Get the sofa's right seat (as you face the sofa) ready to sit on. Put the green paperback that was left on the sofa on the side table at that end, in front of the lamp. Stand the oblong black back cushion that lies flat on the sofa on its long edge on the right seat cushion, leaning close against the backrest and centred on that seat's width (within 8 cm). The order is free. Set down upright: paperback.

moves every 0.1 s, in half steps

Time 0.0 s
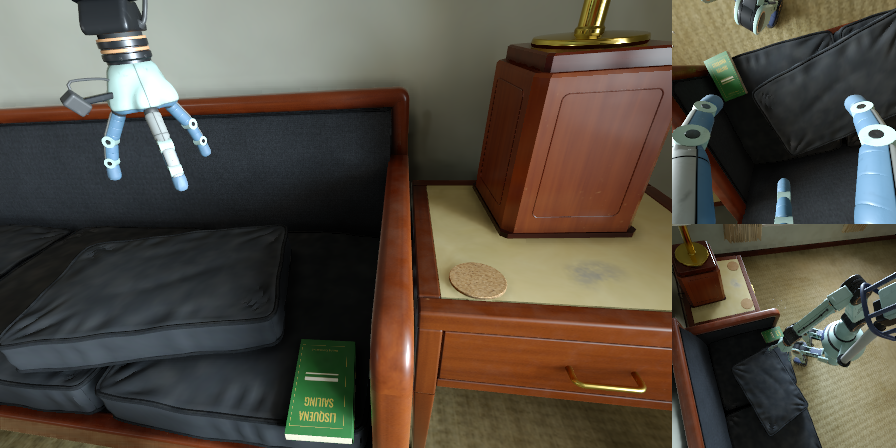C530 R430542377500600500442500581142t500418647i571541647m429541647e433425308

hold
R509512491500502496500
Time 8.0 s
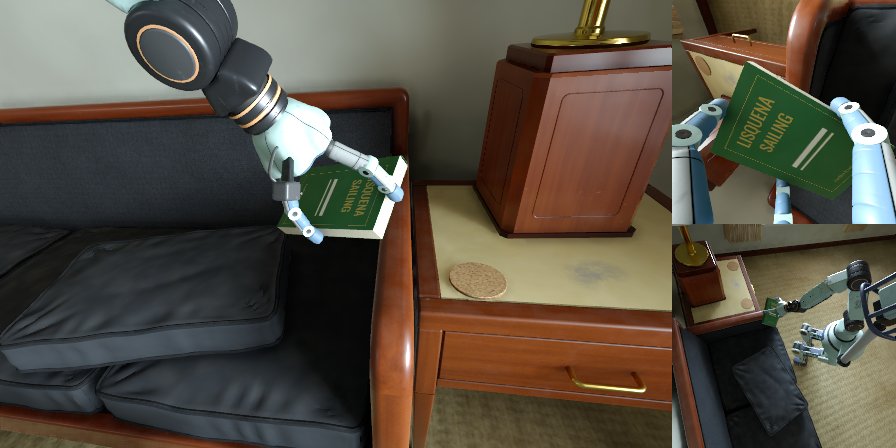C530 R500548354551581528424528559126t500426647i561531650m438534650e446423296

R586484520487486467500
R589488519486486469500
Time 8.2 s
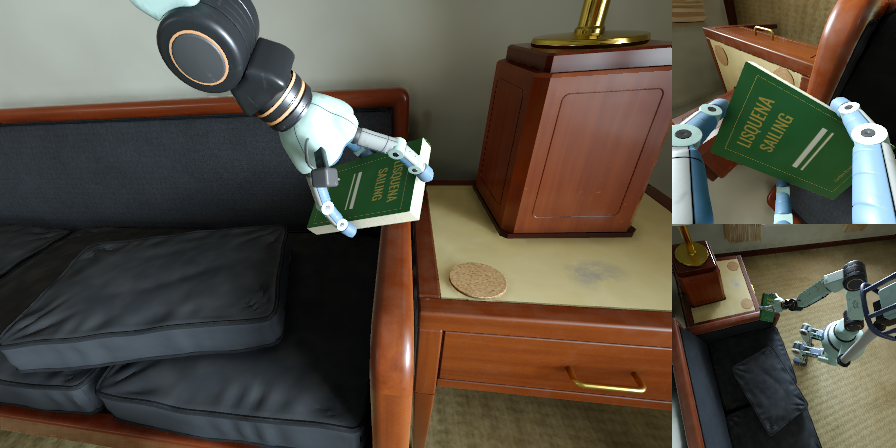C530 R511546356561575527425542551126t500427647i561531650m438535650e449426298

R593490519485486468500
R593492519485488468500
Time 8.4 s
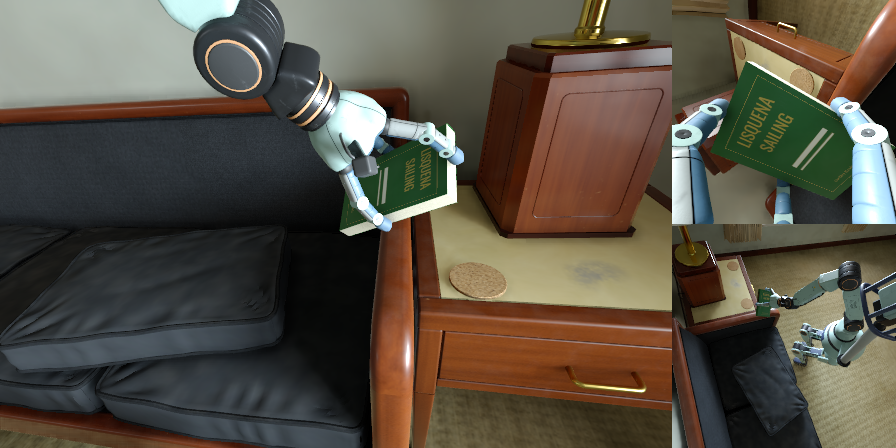C530 R522545358567569527428554544126t500427647i561531650m438535650e453429301

R595494520485488468500
R595496520483488467500
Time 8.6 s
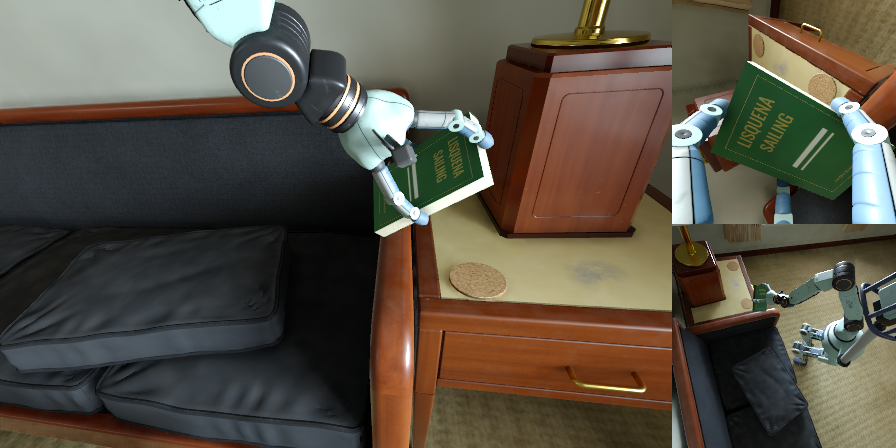C530 R532544361574562526433564537126t500427647i561531650m438535650e457433305

R596496518483488467500
R598498519483490467500
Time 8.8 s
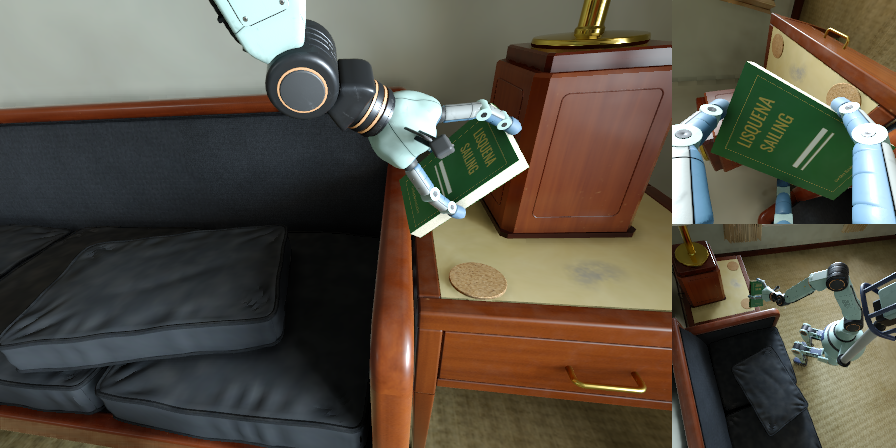C530 R543544363580555526439574529126t500427647i561532650m438535650e461438308

R598502519483490467500
R595506520483490467500
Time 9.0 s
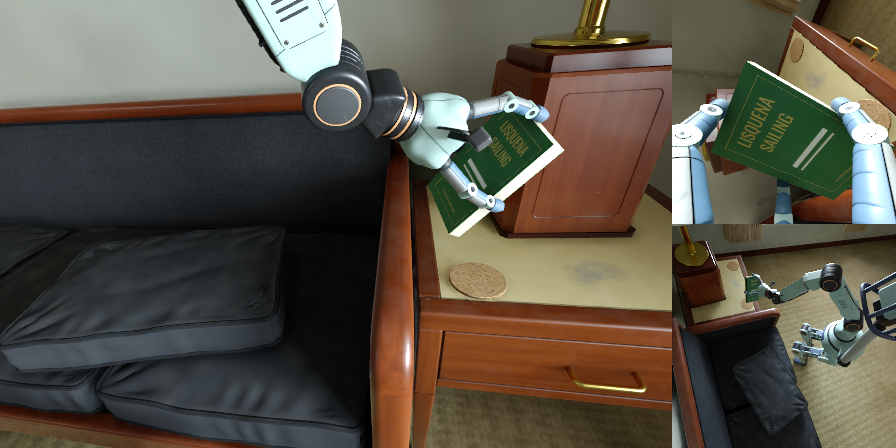C530 R554544365585547525448583521126t500427647i561532650m438535650e466444311

R593508519485492468500
R596514518485494466500
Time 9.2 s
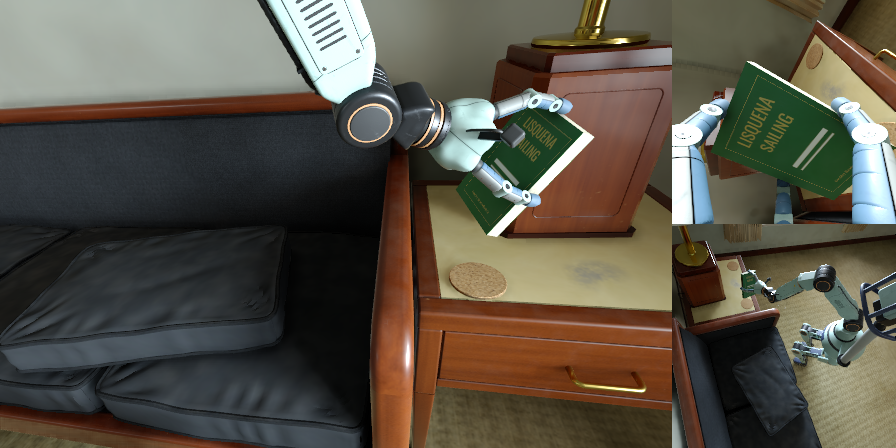C530 R564545367589538526458589514126t500427647i561532650m438535650e471451313

R596522518485494466500
R594536517485494466500
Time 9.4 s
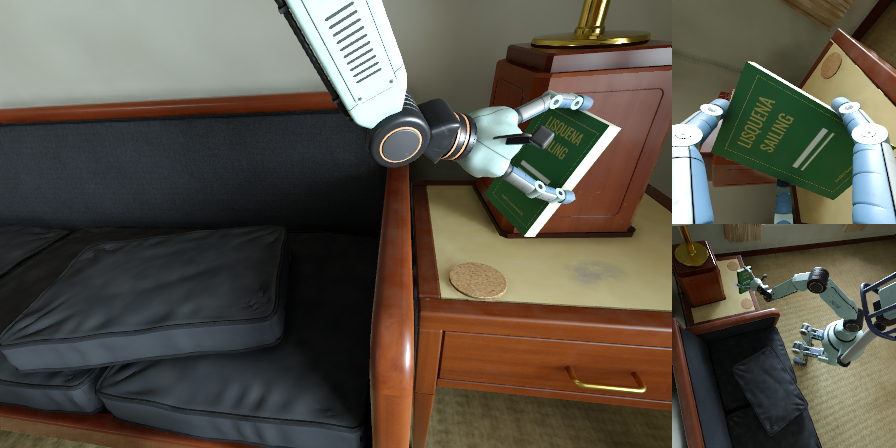C530 R575546369592528526469595508126t500427647i561532650m438535650e477460316

R589548519487494467500
R573560516491496473500
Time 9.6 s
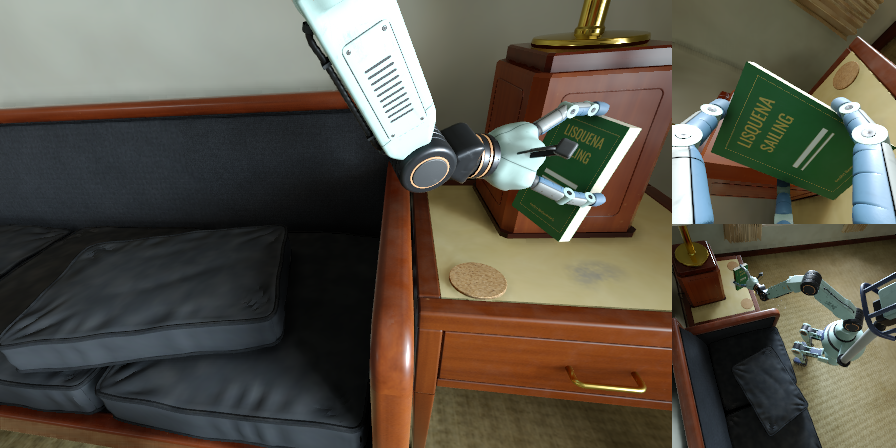C530 R583550371594521526478597504126t500427647i561532650m438535650e483473318

R556568512494498479500
R543566508499500484500
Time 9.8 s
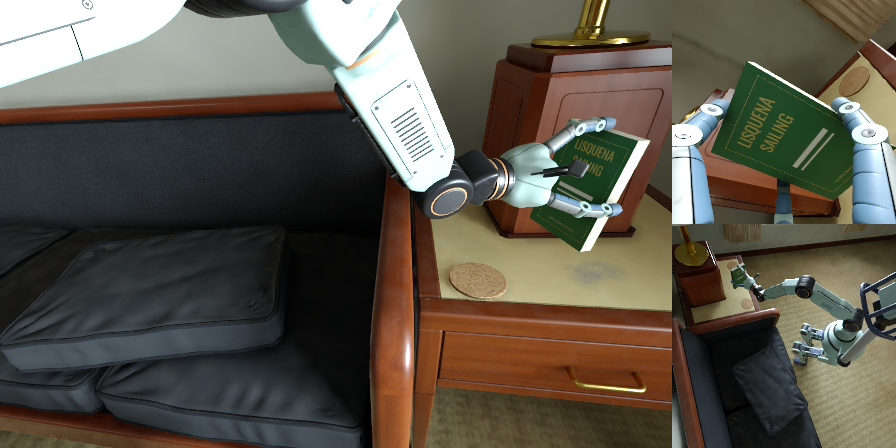C530 R592558373596511527488599500126t500427647i561532650m438535650e486486319

R537562507501500485500
R530552506501500485500
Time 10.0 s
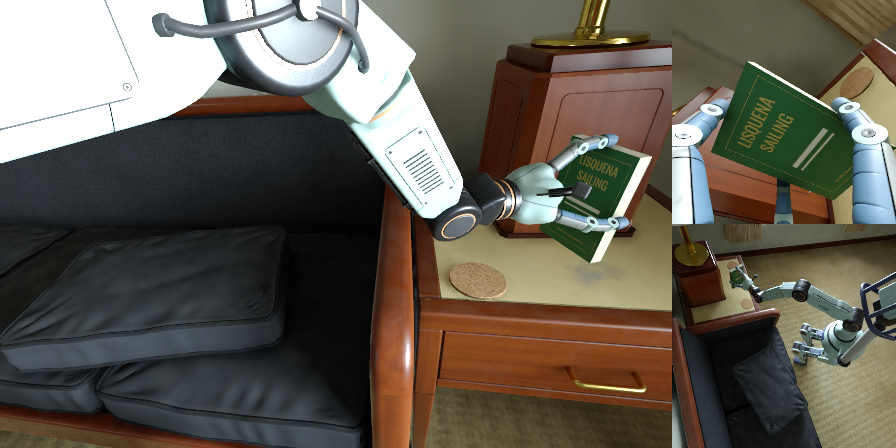C530 R596565374596506527494600500126t500427647i561532650m438535650e488498319

R525542503503500486500
R514526503
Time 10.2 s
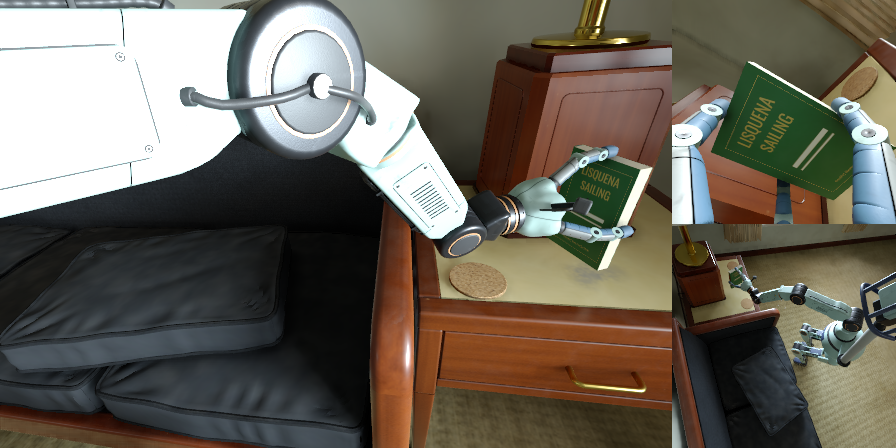C530 R599569374596501527499600501126t500427647i561532650m438535650e489508319

R504510500
hold
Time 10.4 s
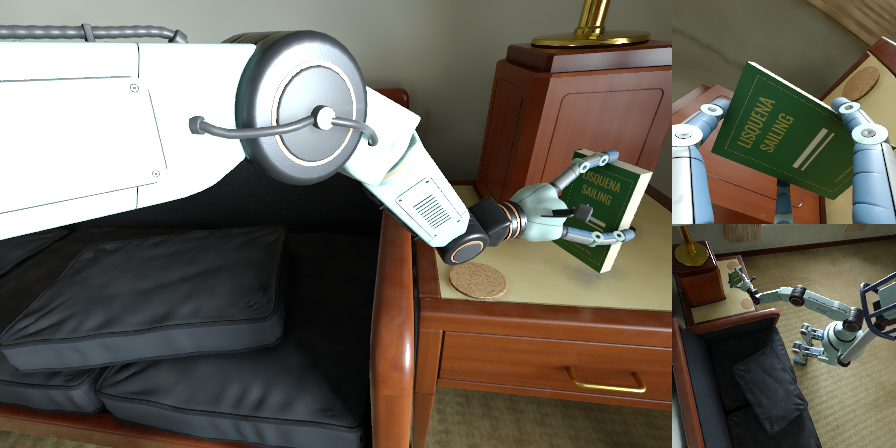C530 R600570374596500527500600501126t500427647i561532650m438535650e489510319

hold
hold
hold
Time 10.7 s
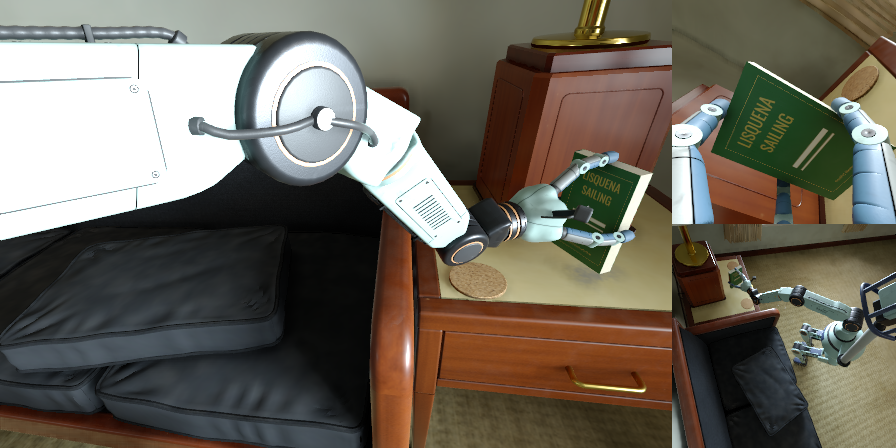C530 R599570374596500527500600501126t500427647i561532650m438535650e489510319

R501512498
R504524495500498500500
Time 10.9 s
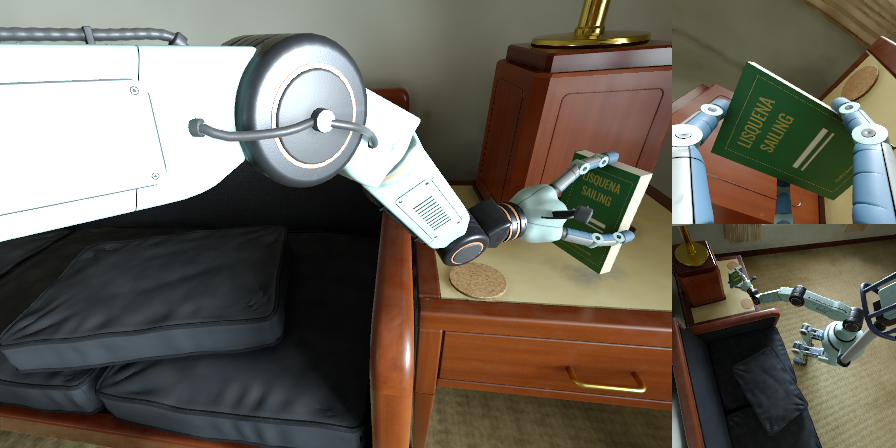C530 R600571374596500527500600501126t500427647i561532650m438535650e489512318

R505528494
R505528494
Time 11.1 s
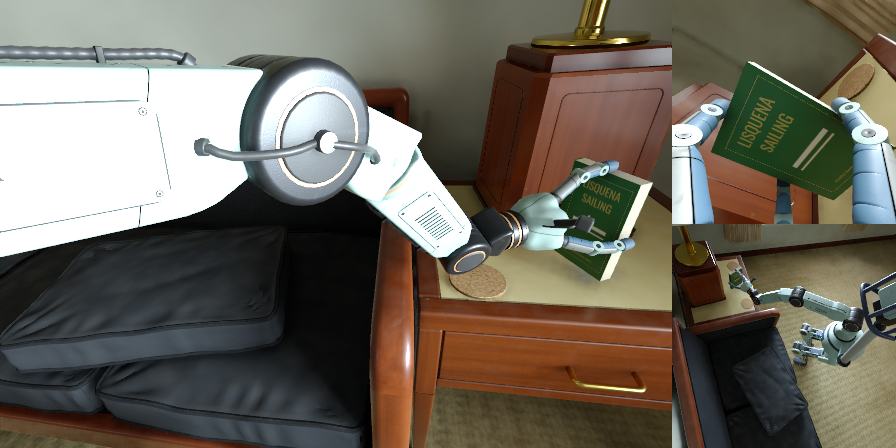C530 R600575373596500527500600501126t500427647i561532650m438535650e489515318

R504526495500498500500
R504526495
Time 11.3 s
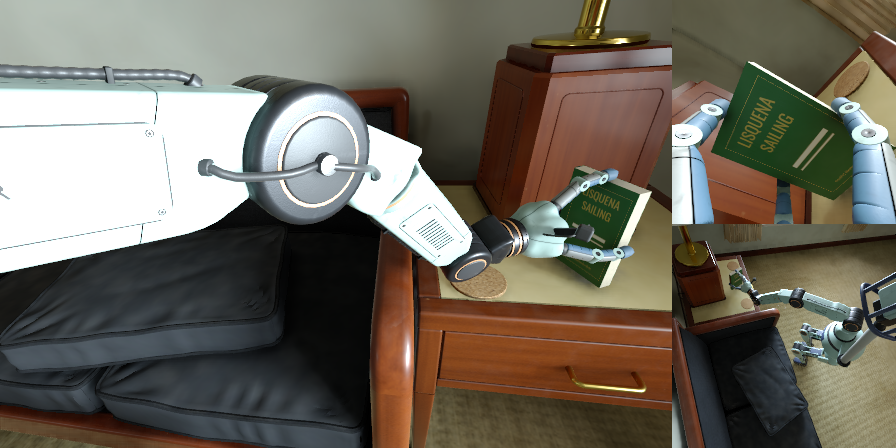C530 R601578373596500528500600501126t500427647i561532650m438535650e489519317

R504520495
R502516496
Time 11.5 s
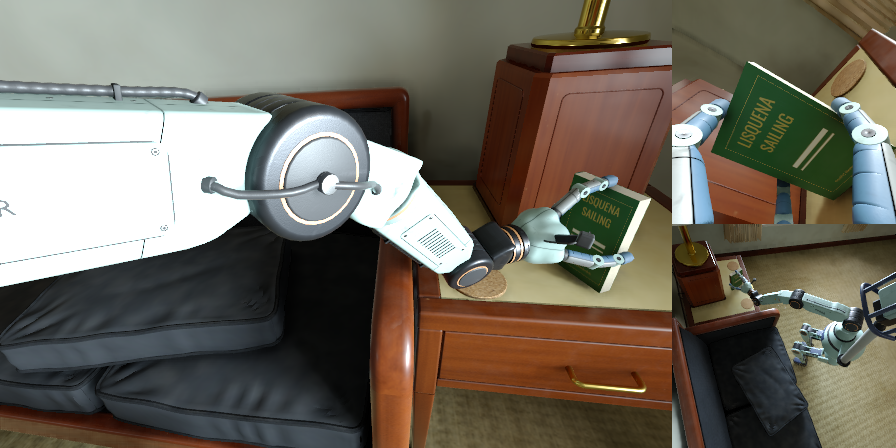C530 R601580373596500528500600501126t500427647i561532650m438535650e489522316

R501508498500498500500
hold
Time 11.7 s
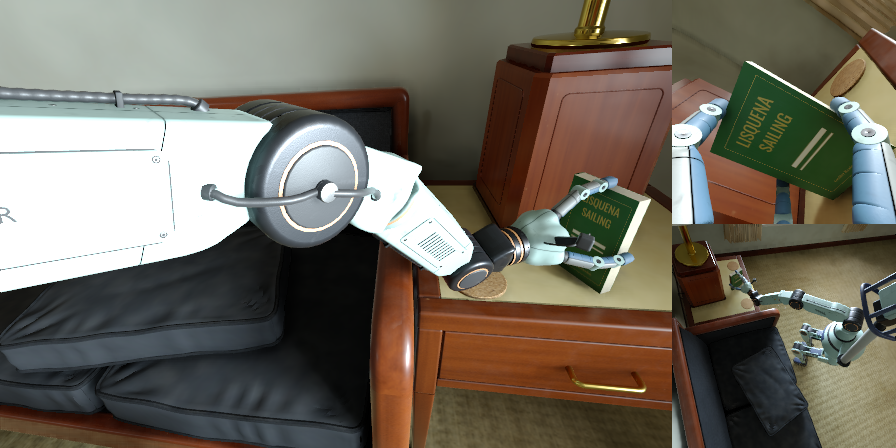C530 R601580373596500529500600501126t500426646i561531650m438534650e489523316

R501506498500500500500
hold
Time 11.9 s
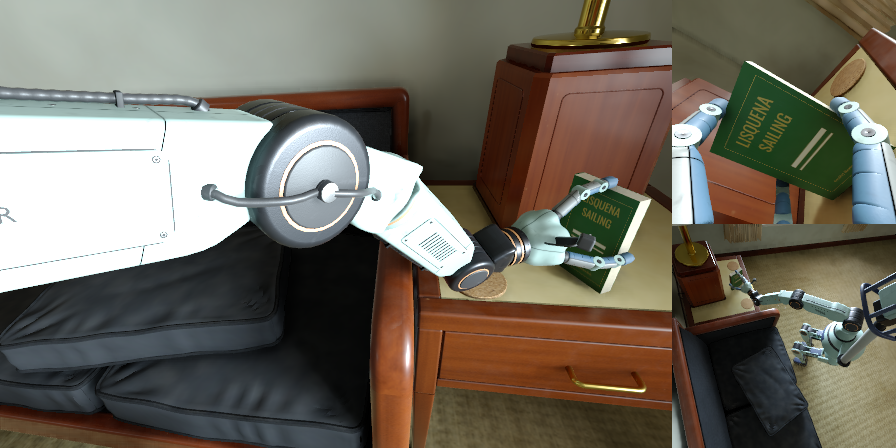C530 R601580372596500529500600501126t500426646i561530650m437534650e489523316

hold
Rt500503501i488497502m513497503
Rt500501500i496499501m504499501
Rt500499500i501501500m499501500
Rt500497500i502502500m498501500
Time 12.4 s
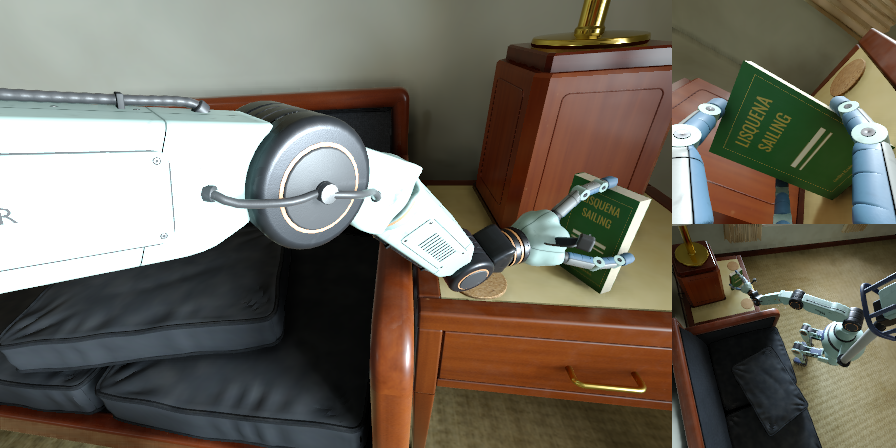C530 R601581372596500529500600501128t500424646i562530650m436533650e489523316

Rt500495500
R498500499t500496501i505506499m497505499
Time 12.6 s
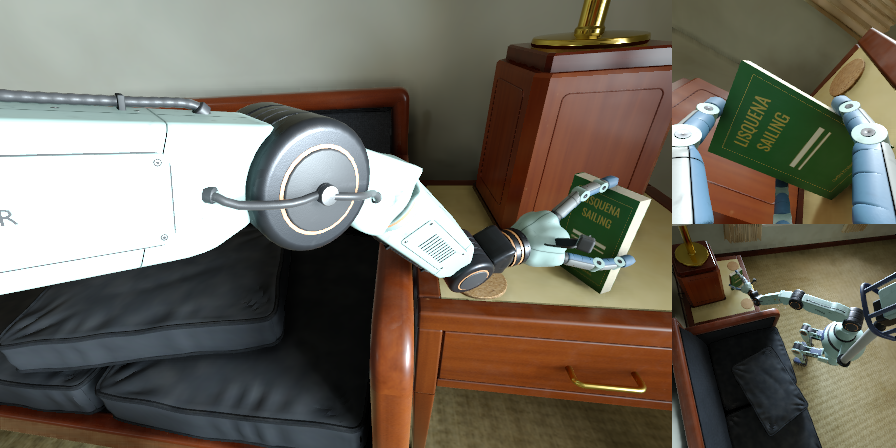C530 R601581372596500529500600501133t500421646i563531650m434534649e489523316

R487486496499500502500t500497501i506507498m495507498
R472470493498500504500t500497500i506507497m495507497
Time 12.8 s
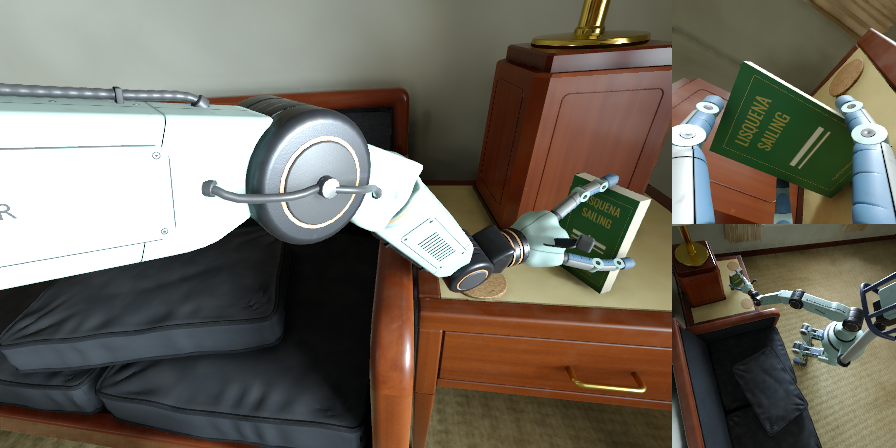C530 R600580372596500529499600501140t500419647i566535649m433538649e489520316

R455454487t500499500i504505498m497503498
R444444483499500502500i503503498
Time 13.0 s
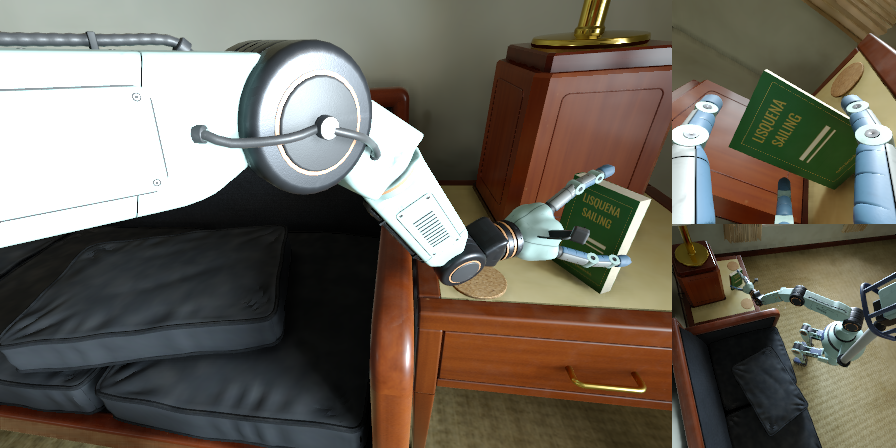C530 R596575370596501529498600500142t500417647i569539648m430541647e489509318

R432434480496500503500
R422430477496500503500i501501499m499500500
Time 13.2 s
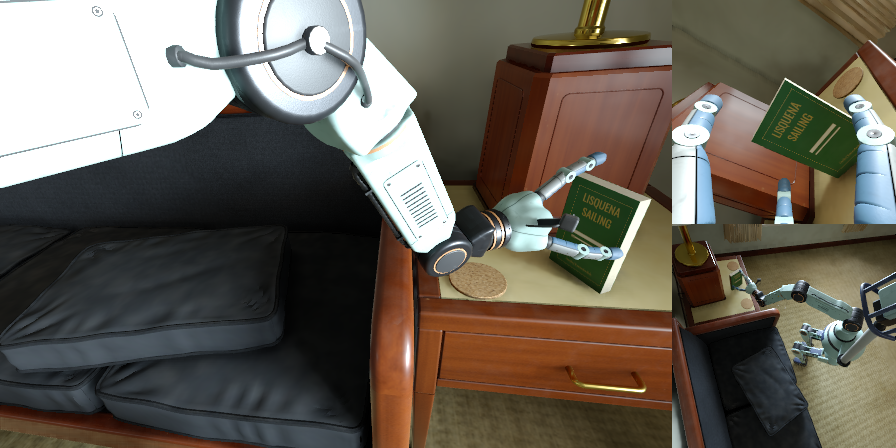C530 R589569368596503529497600499142t500418647i571540647m430541647e488496319

R416430477497498505500
R411434477496496509500
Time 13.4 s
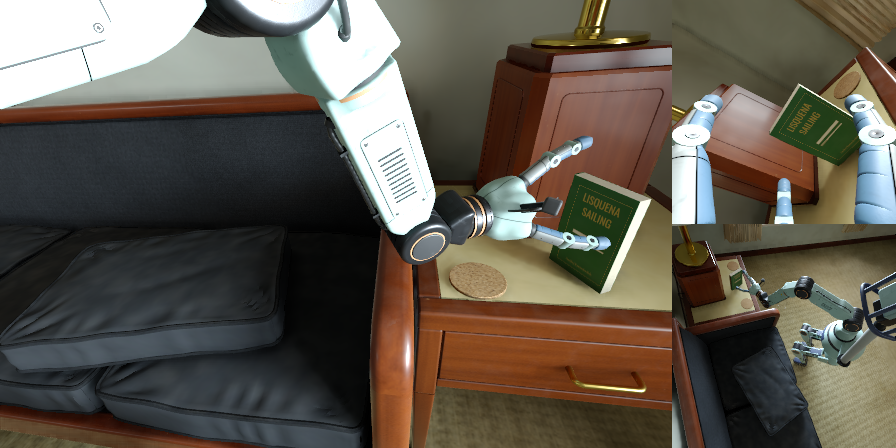C530 R579561366595505530496600498142t500418647i571540647m429541647e486482318

R404446486494494508500
R400462500496494507500
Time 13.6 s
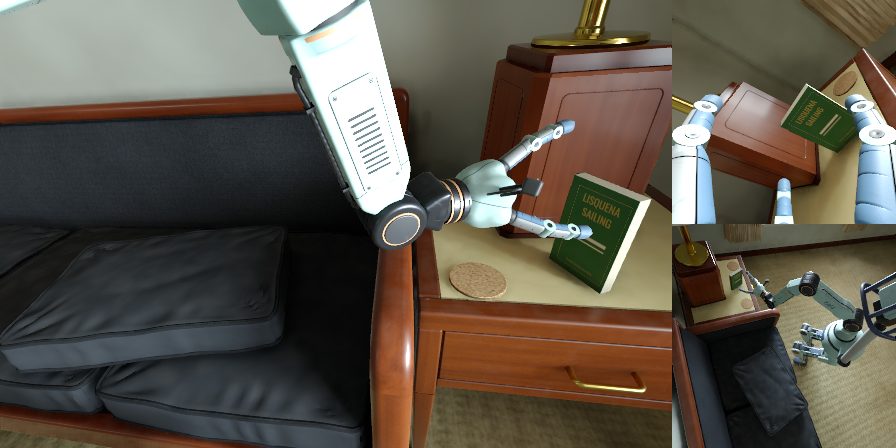C530 R569555364594508532492600496142t500418647i571541647m429541647e482471318

R395476515499490506500
R395488524497488505500
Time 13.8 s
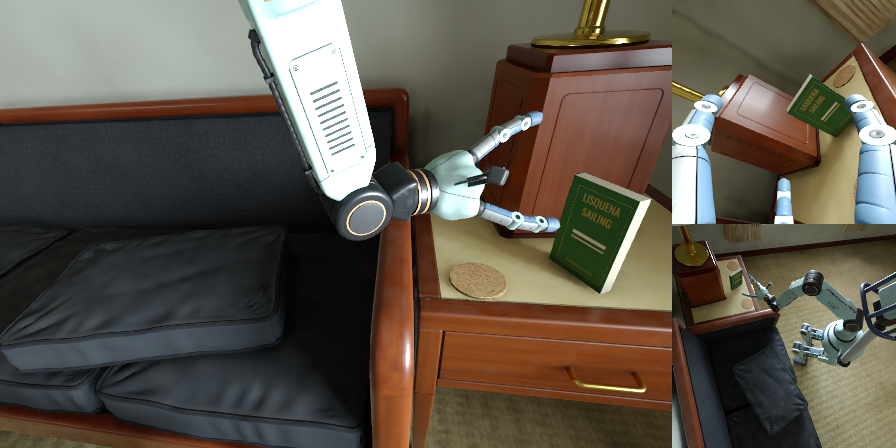C530 R558552365593511535490599495142t500418647i571541647m429541647e477464319

R394498530498486504500
R396504536500486504500
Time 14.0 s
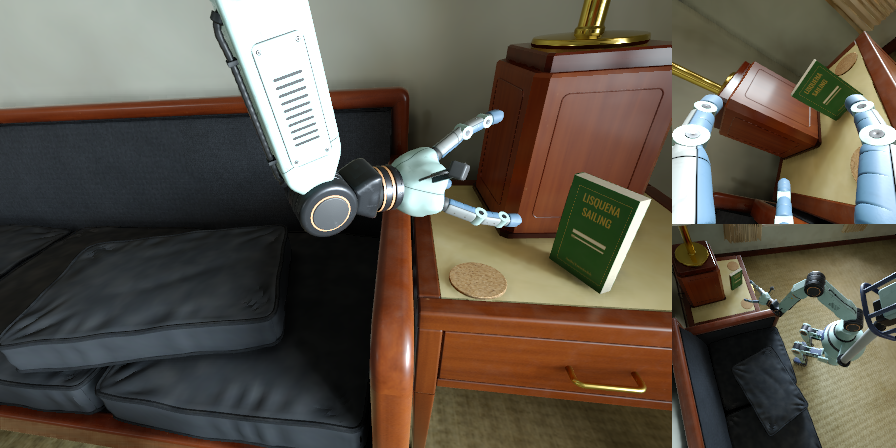C530 R546552368591513540489599494142t500418647i571541647m429541647e473461321

R397508537500486504500
R394510539501484503500
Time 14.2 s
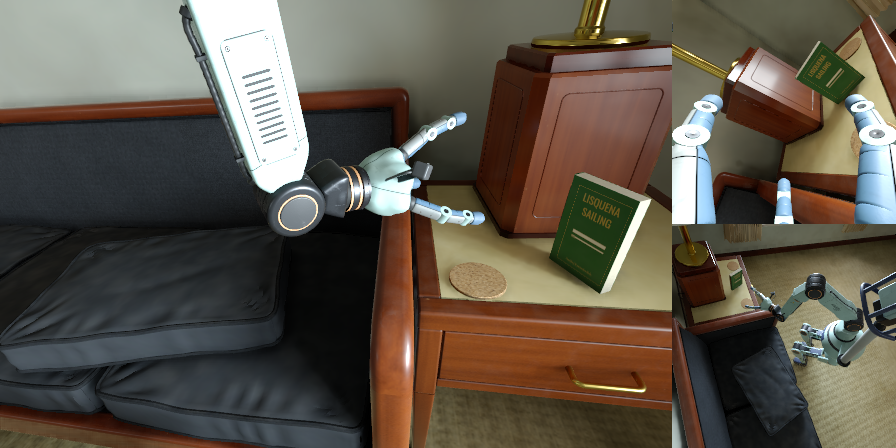C530 R535553372588515545487599493142t500418647i571541647m429541647e468459323

R397514537501484503500
R397516534501482503500
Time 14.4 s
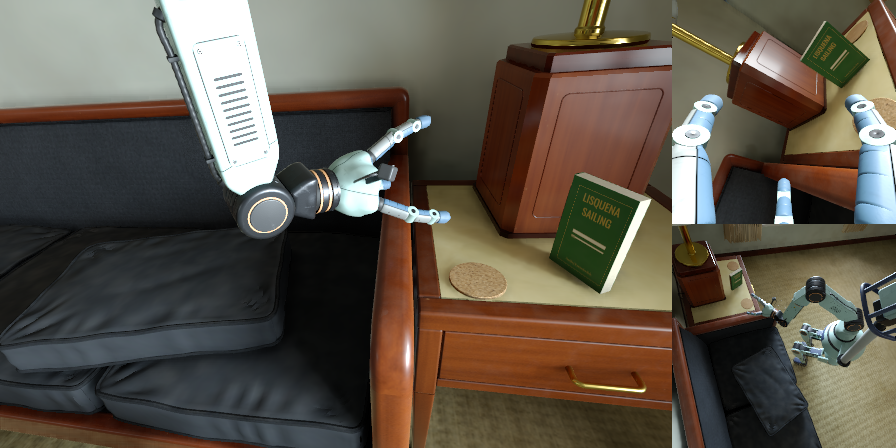C530 R524554376585515550487599493142t500418647i571541647m429541647e464459326

R396518527500482504500
R396520521497482505500
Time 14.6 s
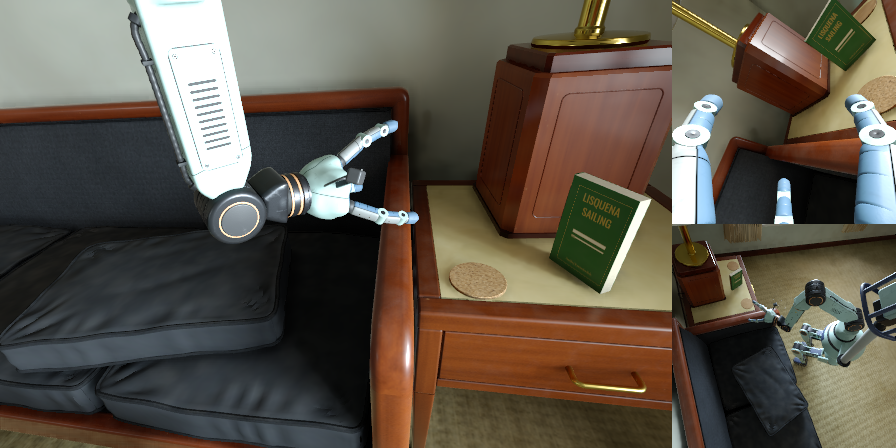C530 R512556379582517555485599492142t500418647i571541647m429541647e460459329

R395522515496482505500
R391526509496482505500
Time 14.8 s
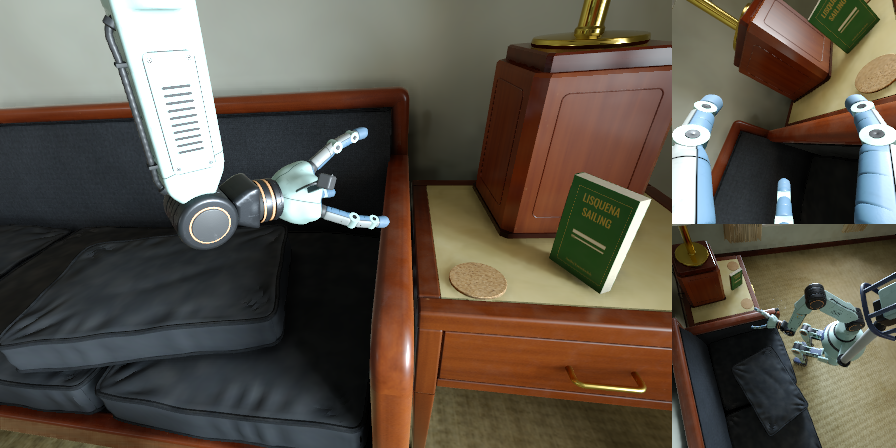C530 R500558381577519560484598489142t500418647i571541647m429541647e456459332

R394528502496482505500
R395528495494482504500
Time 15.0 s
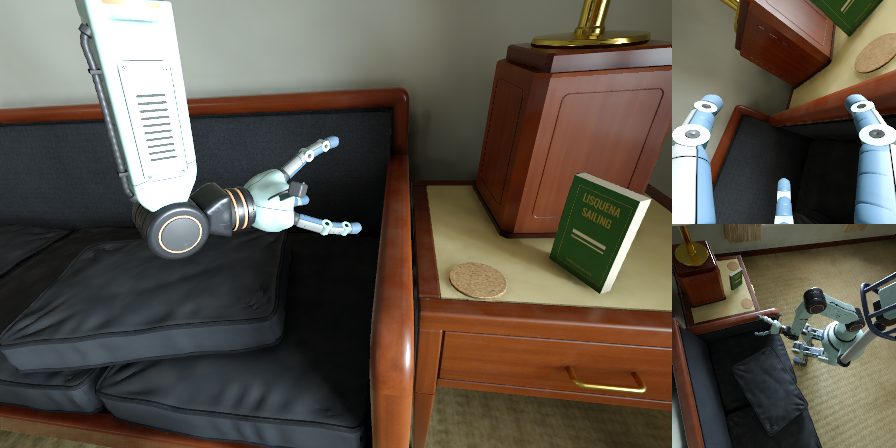C530 R488561381573521565483598486142t500418647i571541647m429541647e451461336

R395530491493480505500
R399530488493480505500
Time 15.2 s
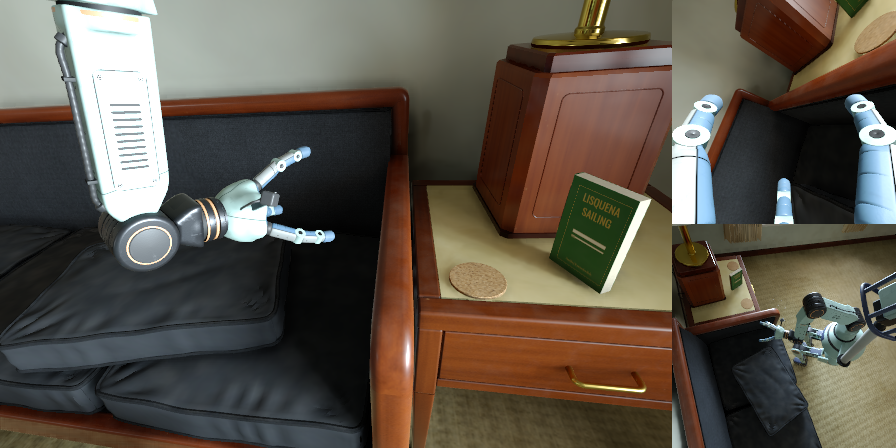C530 R476565380568525569483597482142t500418647i571541647m429541647e447462339

R401530485491480505500
R396534480491478505500
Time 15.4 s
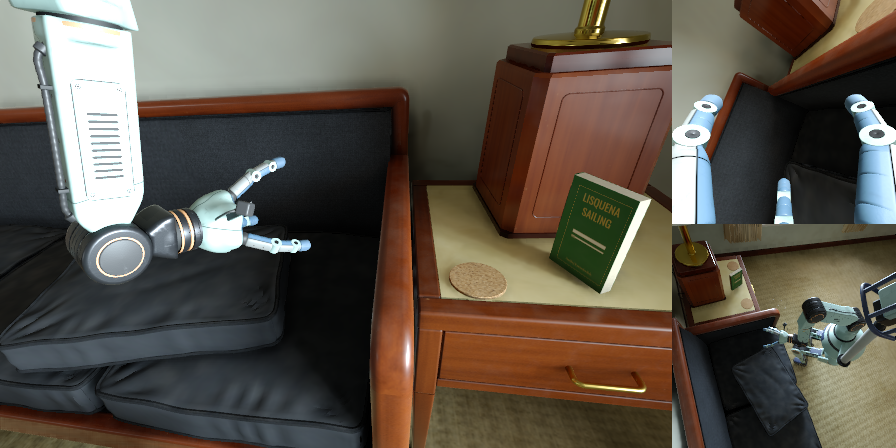C530 R466568379562528573483596478142t500418647i571541647m429541647e441464342

R398534477491478505500
R399536475489478504500
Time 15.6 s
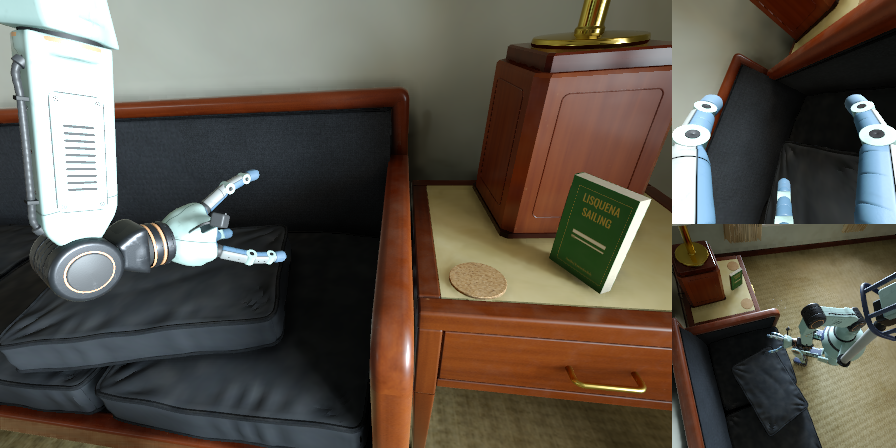C530 R457571377557531576483595475142t500418647i571541647m429541647e436468345

R400536471489478504500
R403534470489476504500
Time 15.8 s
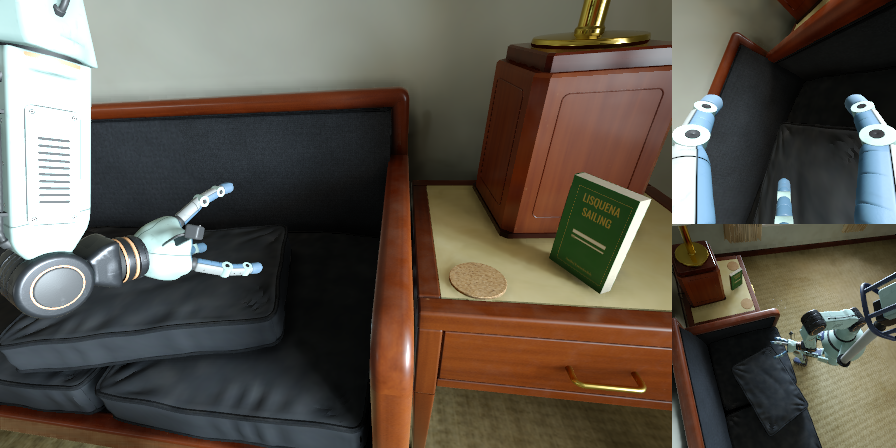C530 R443576373549535580484594468142t500418647i571541647m429541647e429471348

R401536470490474502500
R401538470490474502500
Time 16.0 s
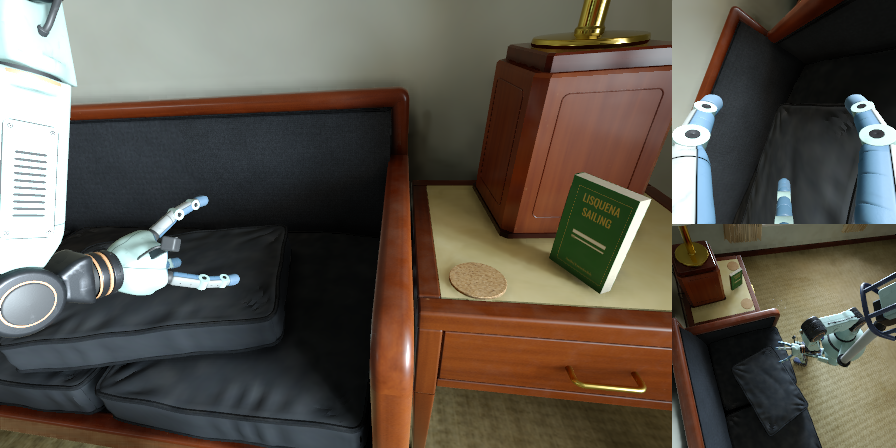C530 R432579369541539583487592463142t500418647i571541647m429541647e421475350

R403538470492476503500
R403540470495474502500
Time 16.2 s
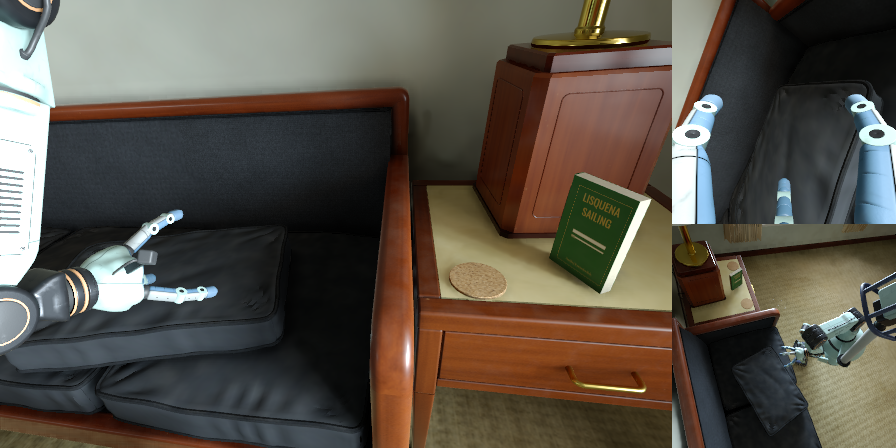C530 R421584366533542585489591459142t500418647i571541647m429541647e413480352

R405544471496474500500
R405550471497474501500
